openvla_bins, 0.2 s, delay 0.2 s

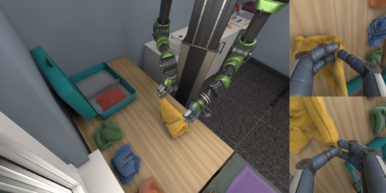R 109 -1 955, -36 77 52, -85 -5 -52, 0, tips 0 -5 141, 12 8 144, -12 6 144. L 237 135 848, -36 77 52, -83 -1 -56, 0, tips 0 8 142, 12 -8 144, -12 -9 145. Base. Camera 942, 3 -64 -77

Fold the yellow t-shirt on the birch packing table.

117 119 107 116 116 137 0 128 128 128 128 128 128 128 128 128 120 121 106 119 113 136 0 128 128 128 128 128 128 128 128 128 128 128 128
